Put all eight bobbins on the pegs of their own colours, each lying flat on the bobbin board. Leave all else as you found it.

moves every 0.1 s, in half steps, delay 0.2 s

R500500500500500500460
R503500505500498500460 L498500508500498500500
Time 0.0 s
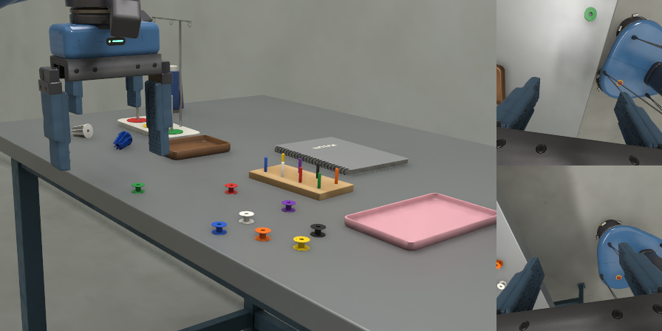C515 R469547420503600499417502445094e394512440 L447554528501600500423501436094e367506532

R507502512499492498460 L497500520500496500500
R515506524496486493500 L496500540500490500500
R522512536495478488460 L495498565500484500500
R526514545493474488463 L493498581500482500500
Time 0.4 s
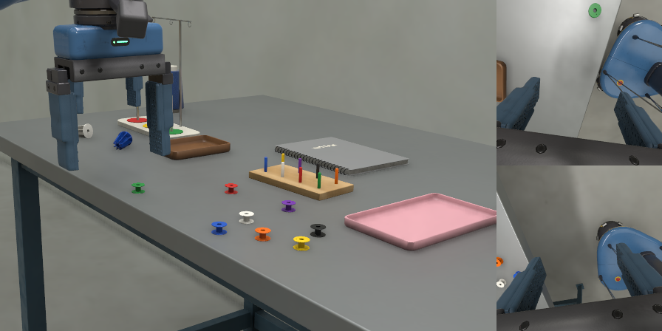C515 R471548423505600498420503440074e393512440 L446554533501600500426501433094e366506534

R529514548493472488500 L494500585500480500500
R531514549493470486500 L495500581500480500500
R531514549493470486500 L495500571500482500500
R529516548493470486500 L498500553502484500500
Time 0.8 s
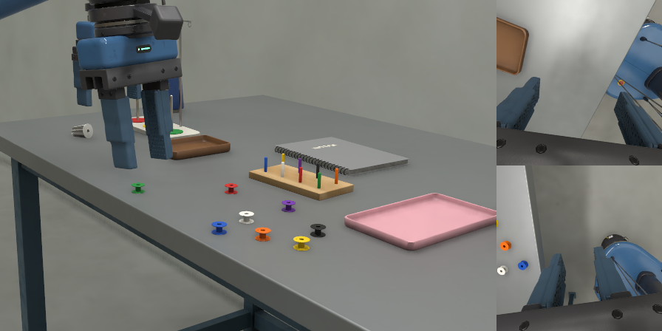C515 R477551433516599495435506424037e391512441 L445554551501600500437500423094e366506539

R529516548493470486500 L498498534502488500500
R529514550493470486500 L498498518
R529514550493472486500
R529514548493472486500
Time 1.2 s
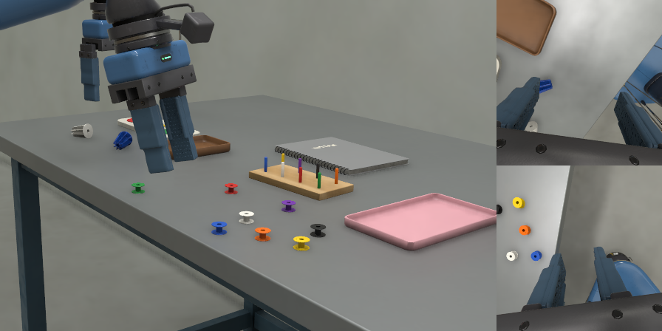C515 R484555444527596494456507411037e390512442 L444554559501600500444500417094e366506542

R531514551493470486500
R529514550493470486500
R529514550493470486500
R526514545493470486500
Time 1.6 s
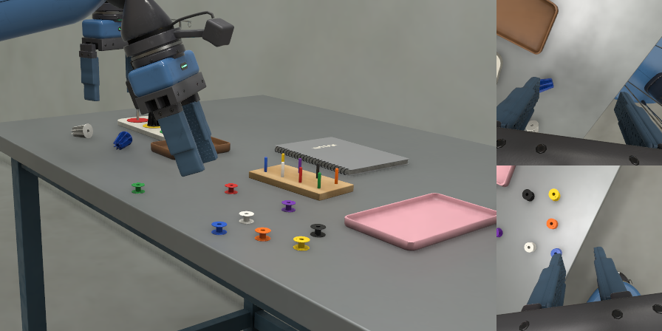C515 R491558456538592495477504403037e391512442 L444554559501600500444501417094e366506542

R523512541495472486500
R517508531496478491500
R509504521496486493500
R505502512497492495500
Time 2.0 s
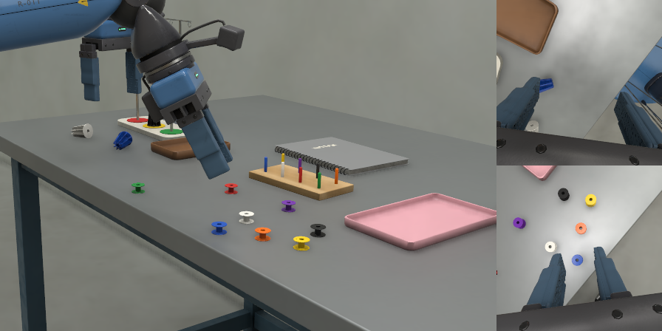C515 R496561465547588500498501400037e392512443 L444554559501600500444501417094e366506542

hold
hold
hold
R500502500 L500498500
R500510500e498510500 Le500510500
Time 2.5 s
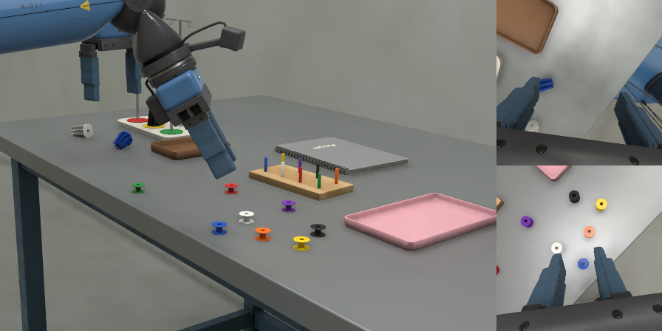C515 R497561466548587500502500400037e392512443 L444554559501600500444501417094e366506542

R500518500e498520500 L500498500e502520500
R498524500e498528500 Le504526501
R500530500e500532500 Le506530501
R500534500e500534500 Le506532501
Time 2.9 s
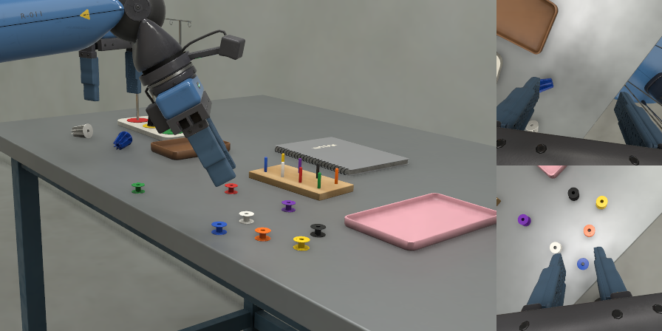C515 R496565466549587500502500400037e391516443 L444554559501600500444501417094e367510542

R500532500e500534500 Le508532502
R500528500e500532500 L500500500e508528502
R500524500e500526500 Le506522501
R500516500e500518500 Le504516501
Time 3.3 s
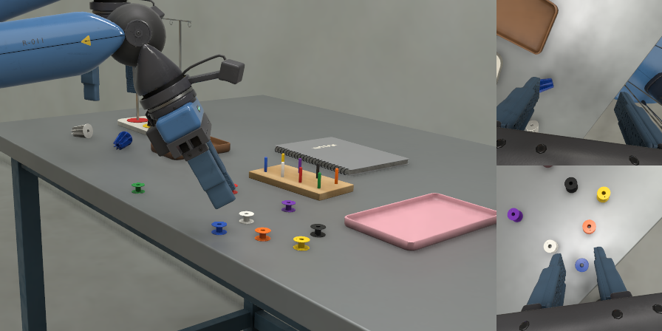C515 R496573466548587500502500400037e392524443 L444554559501600500444501417094e368517542

R500508500
hold
hold
hold
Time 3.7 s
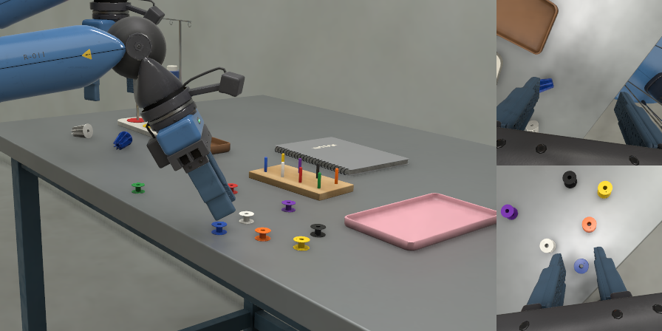C515 R497575466548587500502500400037e392526443 L444554559501600500444501417094e369518543

R498510500502498500500
R500522500
R500524500
R500520500500500500463
R500512500
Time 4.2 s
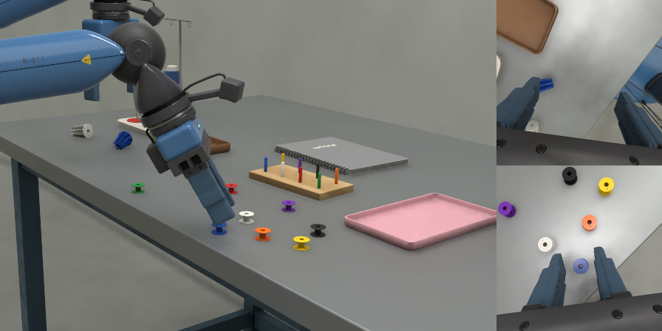C515 R497578466548588502502500400037e392526443 L444554559501600500444501417094e369518542

R500506500
hold
hold
hold
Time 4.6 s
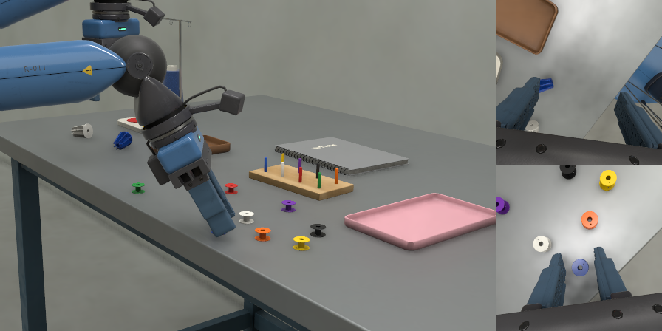C515 R497581466548588502502500400026e392526443 L444554559501600500444501417094e369518542

hold
hold
R498484500500498500500
R501468504500494500500
R507452531500490500500
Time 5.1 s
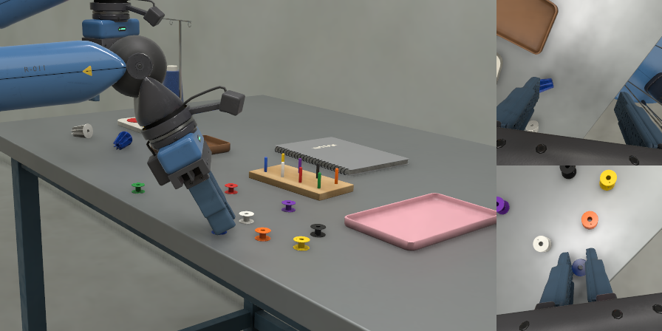C515 R497580466548588502503500400019e391526443 L444554559501600500444501417094e369518542

R515444559500488500500
R521456583500486500500
R526474599500484500500
R528486606500484500500
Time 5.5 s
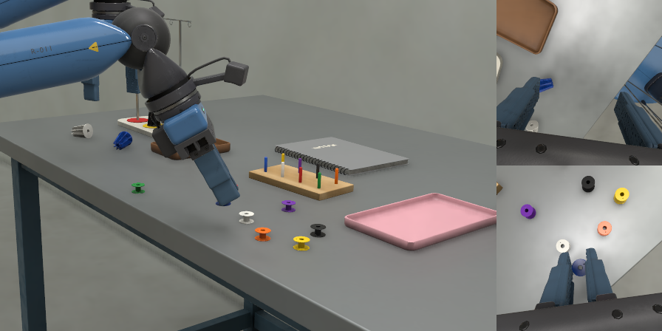C515 R499569475548587505510500401019e397526445 L444554559501600500444501417094e369518542

R528492606502484500500
R527496603502484500500
R526498605500484500500
R526500605500484500500
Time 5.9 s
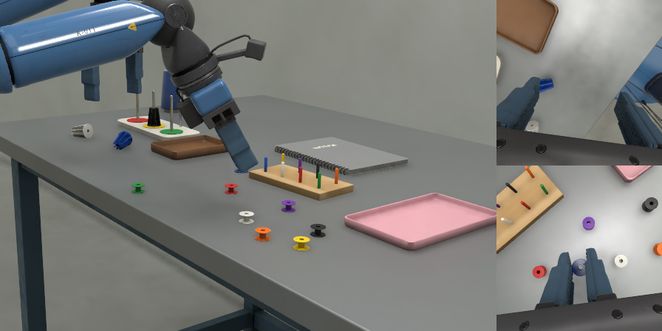C515 R505567499547588511523500403019e409522454 L444554559501600500444501417094e369518542

R525502603502484500500
R523506594502484500500
R518508578500486500500
R512510552500490498500
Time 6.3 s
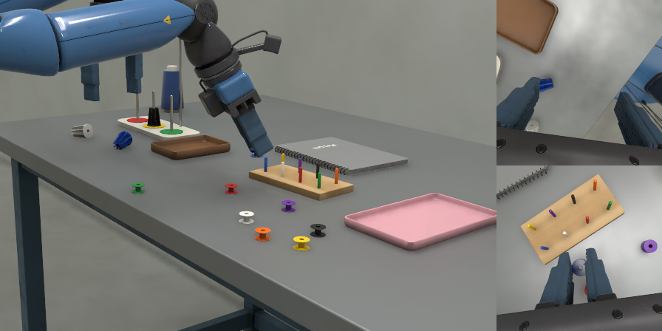C515 R510567522545588517534500406019e421516466 L444554559501600500444501417094e369518542

R508512527502494499500
R502508509502496500500
hold
hold
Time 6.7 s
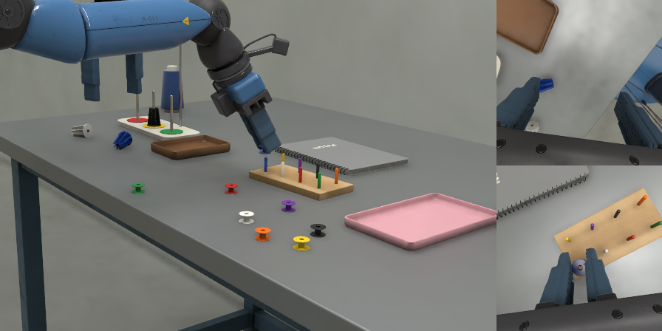C515 R513570532544587520540500409019e425513471 L444554560501600500444501417094e369518542

hold
hold
R502504500
R502508500
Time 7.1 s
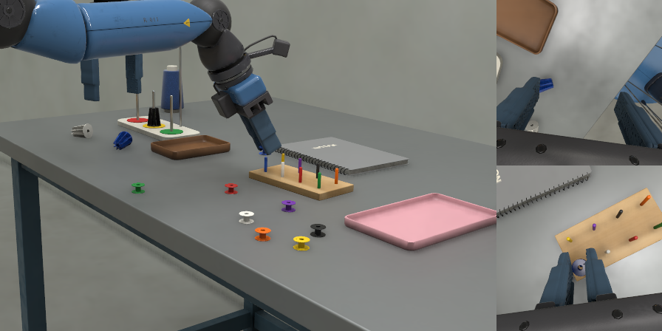C515 R513570532544588520541500409019e425513471 L444554559501600500444501417094e369518542

R500508498
R500510498
R500510500
R500510500
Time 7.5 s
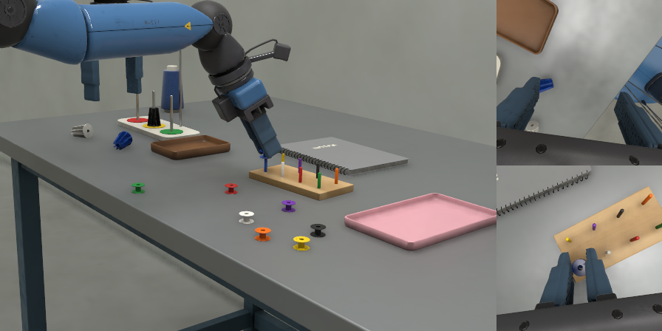C515 R513572532544588520541500409019e425513471 L444554559501600500444501417094e369518542

R498510500
R500510500
R500510500
R500510500
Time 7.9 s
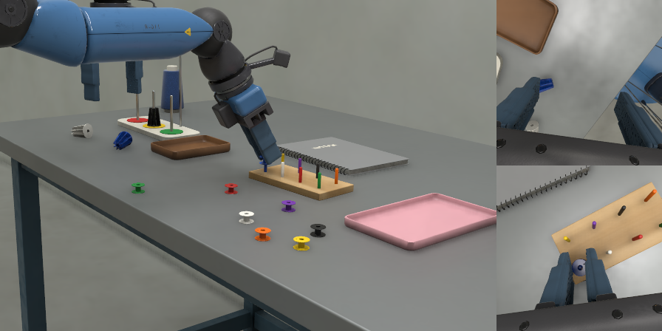C515 R513575532544588520541500409019e425512471 L444554559501600500444501417094e369518542

R498510500
R500510500500500500510
R500508500500500500508
hold
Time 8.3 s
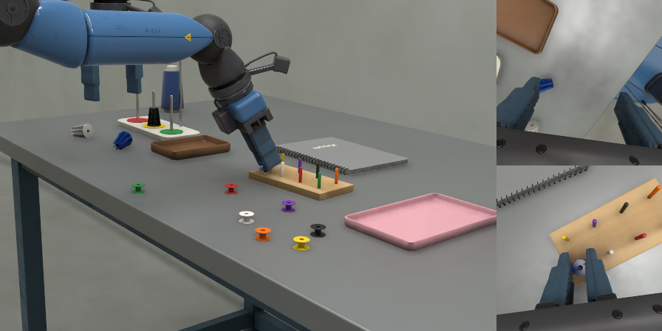C515 R513577532544588520541501409019e426512472 L444554559501600500444501417094e369518542

hold
hold
hold
R498486500
R497474497
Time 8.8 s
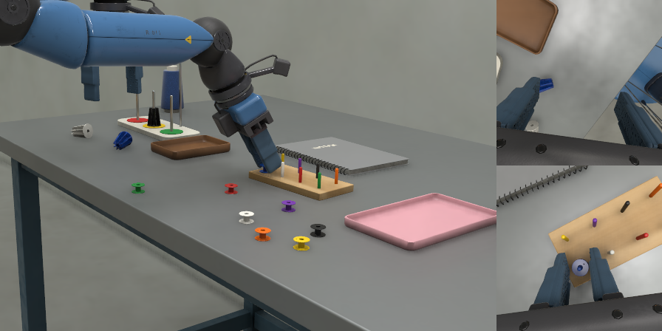C515 R513577532544588520541501409027e426512472 L444554559501600500444501417094e369518542

R485468478
R472468456500502498510
R459480441500504498500
R453496431500506498500
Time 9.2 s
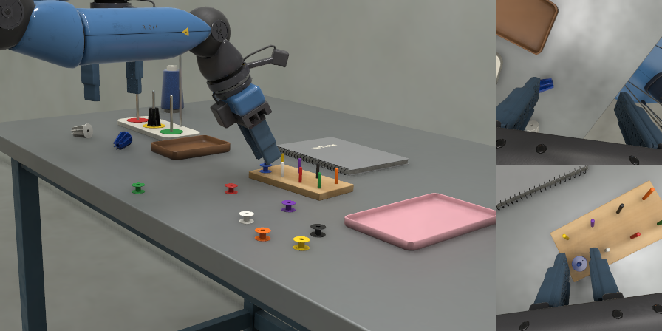C515 R511572529544587520541500409027e420516467 L444554560501600500444500417094e369518543

R456510434500508498500
R464520446500506498500
R477522468500504498500
R491520487
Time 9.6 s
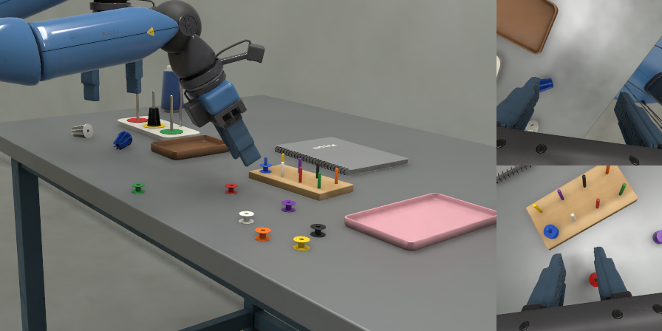C515 R501572515547586519536500407037e408522456 L444554559501600500444501417094e369518542

R499512498
R499506498
R499500498500502500500
hold
